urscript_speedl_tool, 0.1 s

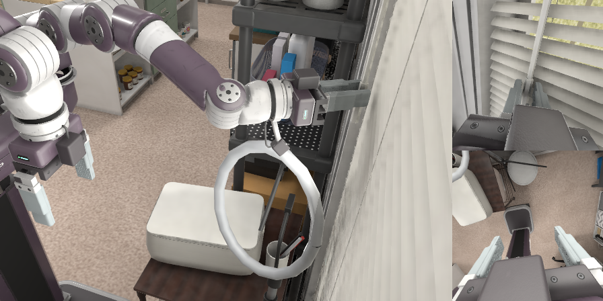R -239 448 447, 0 100 0, -32 0 -95, 94. L 226 349 591, 99 0 17, 17 0 -99, 23. Camera 1738, 1 63 78, 100 -2 0

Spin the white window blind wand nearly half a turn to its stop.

speedl(in_tool([0.000, 0.000, 0.000, 0.00, 0.00, 0.00]), a=5) # right
rq_move(0) # right
speedl(in_tool([-0.004, 0.002, 0.004, -0.13, 0.00, 0.00]), a=5) # left
rq_move(177) # left
